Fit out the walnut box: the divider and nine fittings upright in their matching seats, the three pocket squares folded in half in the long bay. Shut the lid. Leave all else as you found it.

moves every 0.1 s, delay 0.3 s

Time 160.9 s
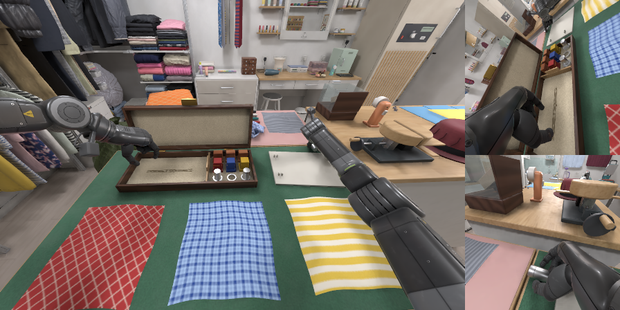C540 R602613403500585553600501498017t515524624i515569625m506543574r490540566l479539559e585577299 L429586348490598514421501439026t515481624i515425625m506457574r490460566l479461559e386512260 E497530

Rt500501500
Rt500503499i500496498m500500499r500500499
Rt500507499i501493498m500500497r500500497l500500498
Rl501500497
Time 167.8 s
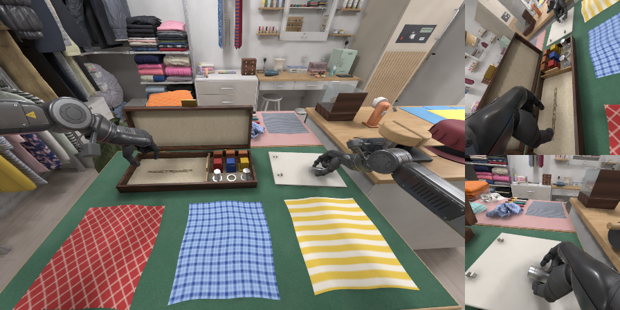C540 R587611362447584510519500598021t515521624i515572625m507543574r490541565l478539559e628577257 L429586348490598514421500439026t515481624i515425625m506457574r490460566l479461559e386513261 E497530

R496497500498500489500
R496498499497500486500
R496497499497500483500
R495497500497500482500
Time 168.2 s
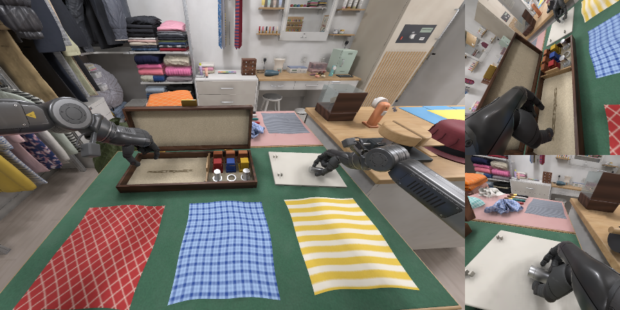C540 R586611362455589508519501598021t515521624i515572625m507543574r490540566l479539560e627577258 L429586348490598514421500439026t515481624i515425625m506457574r490460566l479461559e386513261 E497530

R495497500497500483500
R495497500497500483500
R495497500497500482500
R494498500496500482500e489496519
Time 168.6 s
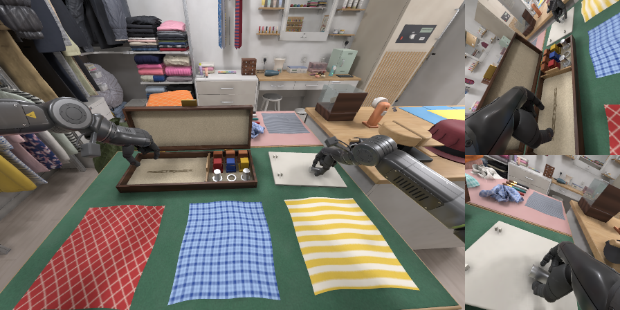C540 R586611362477597504520500598021t515521624i515572625m507543574r490540566l479539560e625576264 L429587348490598514421500439026t515481624i515425625m506457574r490460566l479461559e386513261 E497530

R495498500496500482500
R496498500497500483500
R495498500497500483500
R495499500497501483500
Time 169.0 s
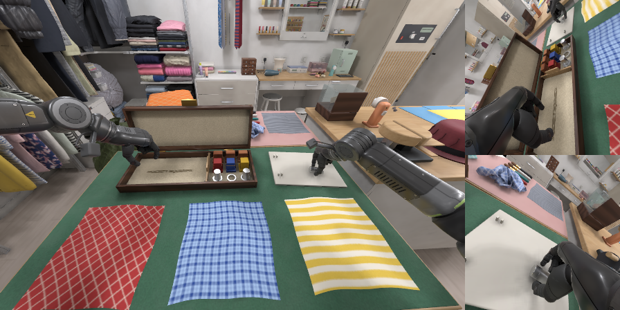C540 R585610362502600499520501598021t515521624i515572625m507543574r490540566l479539560e621575271 L429586348490598514421500439026t515481624i515425625m506457574r490460566l479461559e386512261 E497530

R495500500496501482500
R495501500496500482500
R495501500497500483500
R496501500497500483500
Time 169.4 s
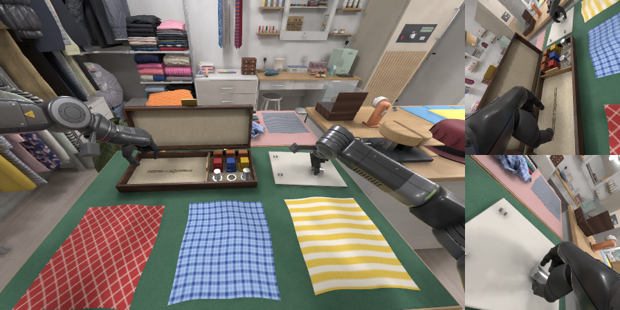C540 R584610362526596494521500598021t515521624i515572625m507543574r490540566l479539560e615574278 L429586348490598514421500439026t515481624i515425625m506457574r490460566l479461559e386512260 E497530

R496501500497500483500
R496501500497500482500
R496501500496500482500
R496502499496500483500
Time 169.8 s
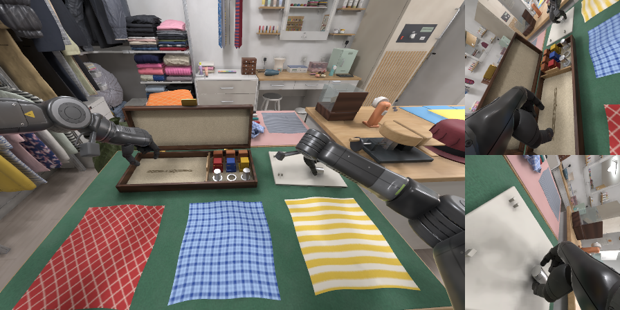C540 R583611363549586489521500598021t515521624i515572625m507543574r490540566l479539560e608574285 L429586348490598514421500439026t515481624i515425625m506457574r490460566l479461559e386512260 E497530

R496501499497500484500
R497501500498500485500e485498511
R497500500498500487500
R499500499498500491500
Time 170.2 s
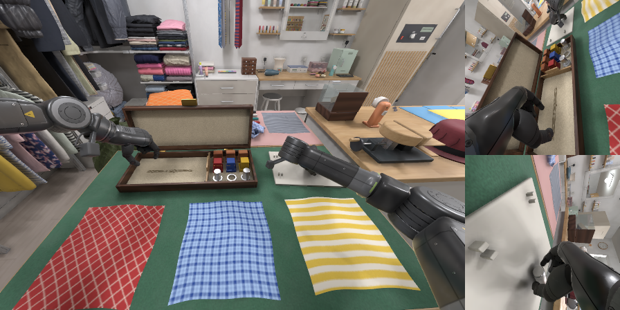C540 R582611362569571485521500598021t515521624i515572625m507543574r490540566l479539560e601575290 L429586348490598514421501439026t515481624i515425625m506457574r490460566l479461559e386512260 E497530

R499500499499500494500
R500500499
hold
hold
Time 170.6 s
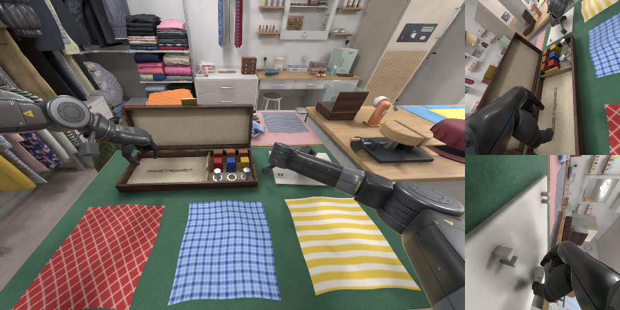C540 R582611362580558483521500598021t515521624i515572625m507543574r490540566l479539560e596574294 L429586348490598514421501439026t515481624i515425625m506457574r490460566l479461559e386512260 E497530

hold
Rt500502500i500499500
Rt500504500i500497500
Rt500504500
Rt500504500i500497500
Rt500503500i500497500
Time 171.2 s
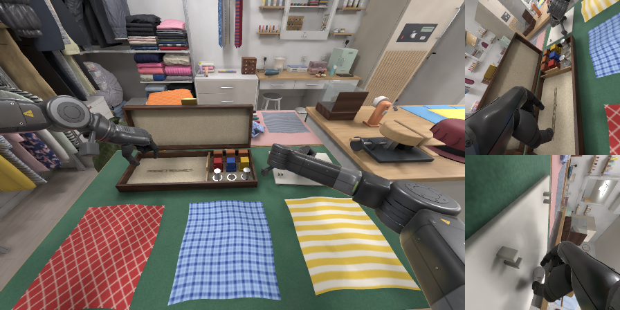C540 R582611362581556483521500598020t515522624i515571625m507543574r490540566l479539560e595574294 L429586348490598514421501439026t515481624i515425625m506457574r490460566l479461559e386512260 E497530

Rt500503500i500497500
Rt500503500i500497500
Rt500503500i500497500
Rt500499500i500501500
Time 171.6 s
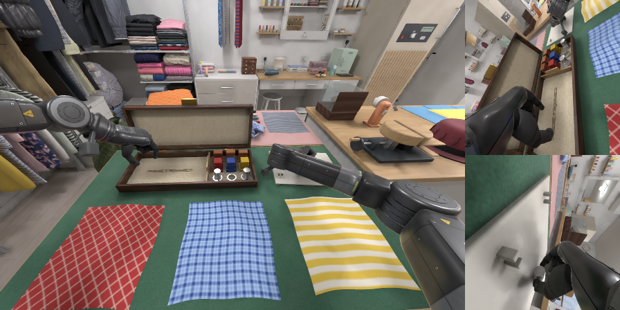C540 R582611362581556483521500598014t515527624i515568625m507543574r490540566l479539560e595574294 L429586348490598514421501439026t515481624i515425625m506457574r490460566l479461559e386512260 E497530

Rt500503499i501497499m500500499l500500499
Rt500506498i501494498m500500497r500500497l500500497
Rt500507499
Rt500506499i500494499m500500497r500500497
Rm500500497r500500497l501501498
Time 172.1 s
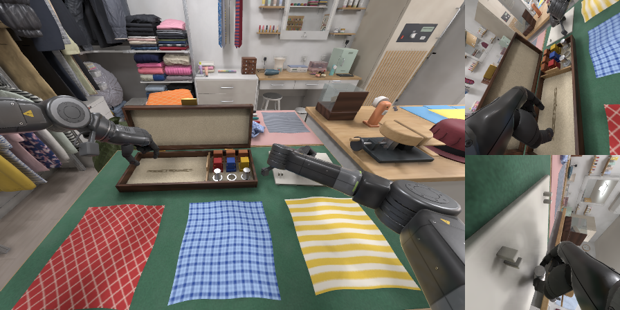C540 R582611362581556483521500598012t515528624i516566625m507544574r490540566l479539559e595574294 L429586348490598514421501439026t515481624i515425625m506457574r490460566l479461559e386512260 E497530

Rm500500497l501501498
Rm500500497r500500497l500501498
R500497499500499501500m500500497r500501497l500500498
R500495499500498502500
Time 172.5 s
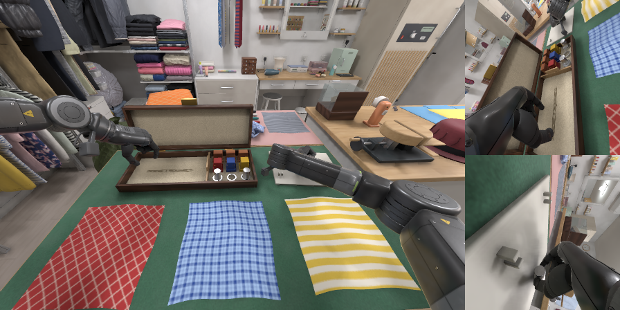C540 R582611362581556483521500598011t515529624i515566625m507544569r490540562l479540556e595574294 L429586348490598514421501439026t515481624i515425625m506457574r490460566l479461559e386512260 E497530

R500491499501497504500m500501498l500501498
R500487498502495507500
R500483498502493510500m500501498r499501499
R501480498502491512500
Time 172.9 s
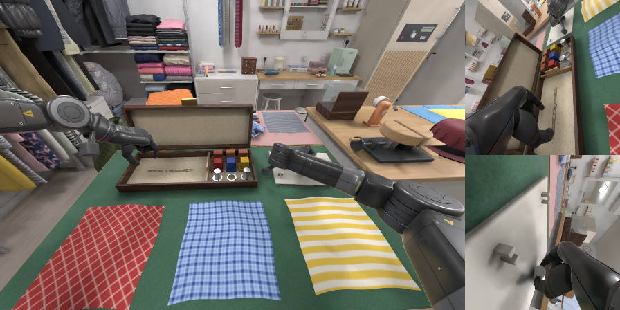C540 R582610362580558484519500598011t515529624i515566625m507544566r490541559l479540553e596574294 L429586348490598514421501439026t515481624i515425625m506457574r490460566l479461559e386512260 E497530

R500479497503490514500
R500482496503490514500
R499486495503489515500
R498489495503489515500
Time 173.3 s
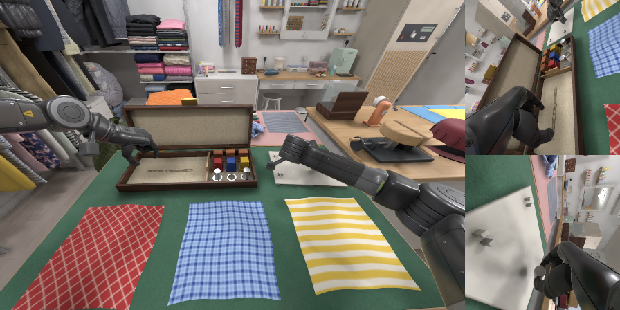C540 R581603363572569495509499600011t515529624i515566625m507545564r490542558l478542552e603571290 L429586348490598514421501439026t515481624i515425625m506457574r490460566l479461559e386512260 E497530

R498490495503489515500
R498491495503490515500e520495479
R498491495503490515500
R498491495504489515500
